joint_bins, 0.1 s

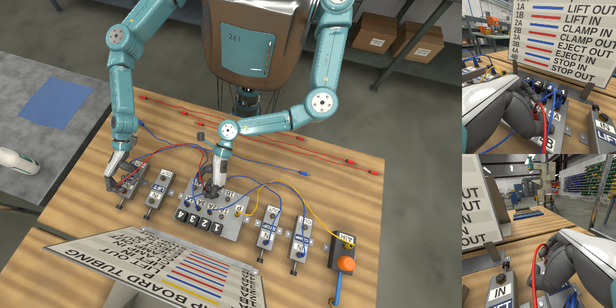R joints 69 33 -82 61 31 -25 112, 709 -221 70, 43 58 -69, 81 -58 1, 12, tips 17 28 106, 17 66 108, 6 44 75. L joints 69 15 -89 79 9 -64 147, 630 12 79, 50 -54 -67, -72 -69 2, 12, tips 17 -28 106, 17 -66 108, 6 -43 74. Torso joints 370. Base. Camera 788 177 806, -39 -14 -91, -33 94 0

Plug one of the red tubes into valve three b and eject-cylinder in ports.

129 131 131 134 125 125 130 43 128 128 128 128 128 128 128 128 128 129 136 130 143 129 121 127 33 128 128 128 128 128 128 128 128 128 128 128 128 128
